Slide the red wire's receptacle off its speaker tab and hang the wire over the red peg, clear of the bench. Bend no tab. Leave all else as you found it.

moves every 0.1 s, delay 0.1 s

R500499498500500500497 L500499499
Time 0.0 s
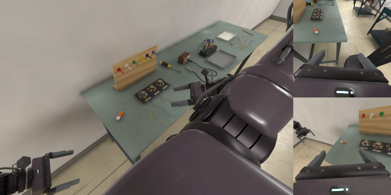C550 R533617350411543515526520595110e587514316 L433641281573556540551495414110e389565184

R500501501
R499504505500501499485
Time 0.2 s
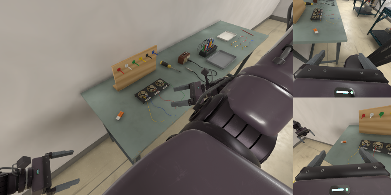C550 R533617350411543515526520594110e587514316 L433641281573556540551495414110e389565184

R497510512501503496500
R495517521501505494485
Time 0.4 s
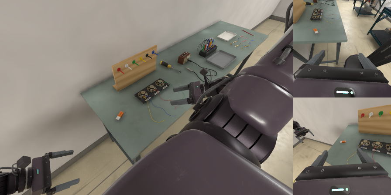C550 R533618352412545516527520594095e587515316 L433641281573556540551495414110e389565184

R493522529501506493500 L500500498
R492525534501507492484
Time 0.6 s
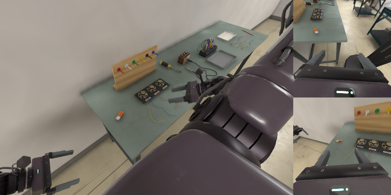C550 R531623358415549519532518593080e587516318 L433641282573556540551495414110e389565184

R493526537501508491500
R494527537500508492482
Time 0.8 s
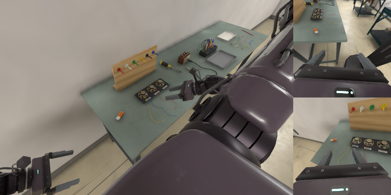C550 R529629366419554524538515591065e587519320 L433641281573556540551495414110e389565184

R493526536500508492500
R493526535501508492478
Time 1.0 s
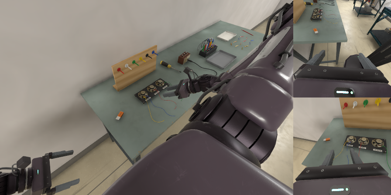C550 R528635374424558529544513589048e587524322 L433641281573556540551495414110e389565184

R493526534501509492500
R492527534500510493481
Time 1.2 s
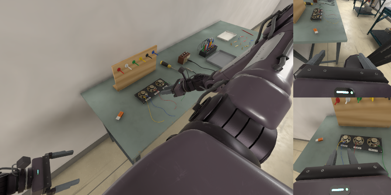C550 R526641383429562533550510586029e587529324 L433641281573556540551495414110e389565184

R491527533500510493500
R490529532501511493500
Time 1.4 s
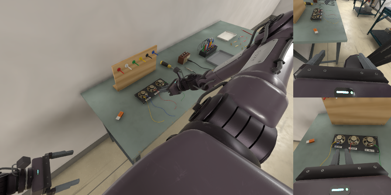C550 R524648391435566538556508582015e586535327 L433641281573556540551495414110e389565184

R489527527501512494500
R489523521501512495500
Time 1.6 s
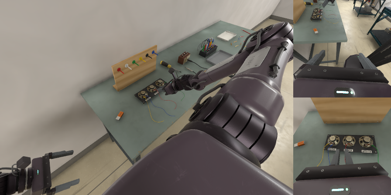C550 R522654398442569544563504577015e586542329 L433641281573556540551495414110e389565184

R492516514501509496500
R495509506501505498497
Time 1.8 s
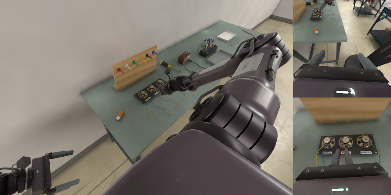C550 R519659402448570549570502572015e584549330 L433641281573556540551495414110e389565184

R498503501501503499500
hold
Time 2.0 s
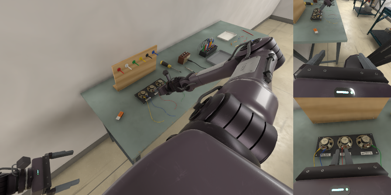C550 R519661403451571551572501569015e584552331 L433641281573556540551495414110e389565184

R499499499
hold
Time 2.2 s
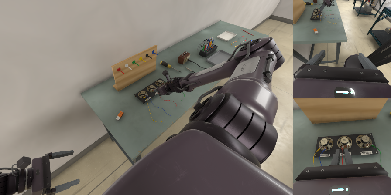C550 R519661403451571551572500569012e583552331 L433641281573556540551495414110e389565184

hold
hold
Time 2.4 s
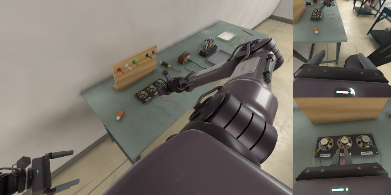C550 R518661403451571551572500569012e583553331 L433641281573556540551495414110e389565184

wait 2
R501497498
R501497497
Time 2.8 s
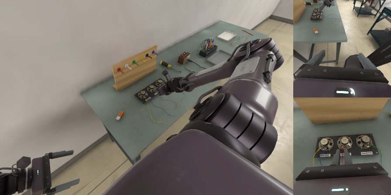C550 R518661403451571551572500569012e583553331 L433641281573556540551495414110e389565184

hold
hold
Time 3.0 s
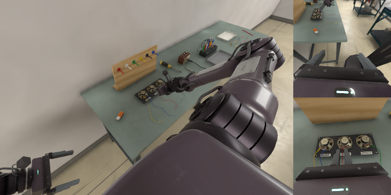C550 R519661403451571551572500569012e583552331 L433641281573556540551495414110e389565184

hold
R499500500
R498501500
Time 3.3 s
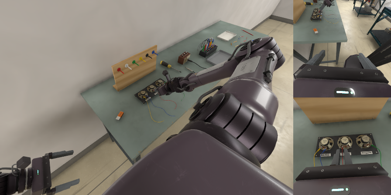C550 R519661403451571551572500569012e583552331 L433641281573556540551495414110e389565184

R497503501
R497505503
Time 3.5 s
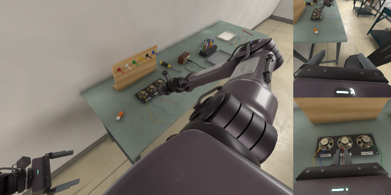C550 R518662403451571551572500569012e583553331 L433641281573556540551495414110e389565184

R496507504501501499500
R495508504
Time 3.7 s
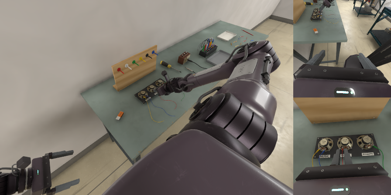C550 R517663405451571551573500569012e583555331 L433641281573556540551495414110e389565184

R495507504500501500500
R496506503
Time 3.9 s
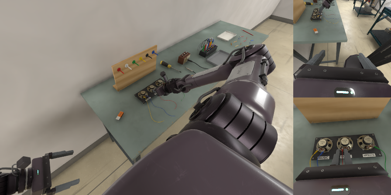C550 R516665406452571552573499568012e582557332 L433641281573556540551495414110e389565184

R498504502
R498502500
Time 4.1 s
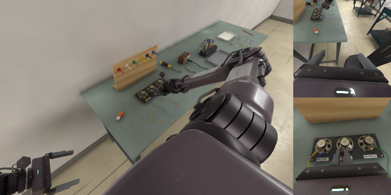C550 R515667407452571552573500568012e581560332 L433641281573556540551495414110e389565184

hold
R500499499
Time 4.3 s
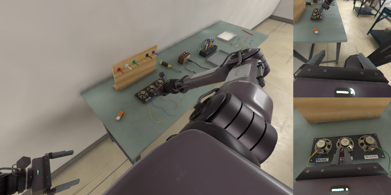C550 R515667407452571552573500568012e581561332 L433641281573556540551495414110e389565184

R500499499500500500488
hold
hold
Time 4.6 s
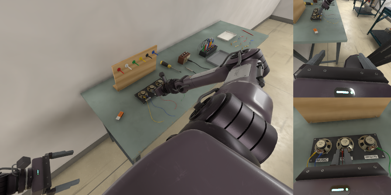C550 R515667407452571552573500568012e581561332 L433641281573556540551495414110e389565184

hold
hold
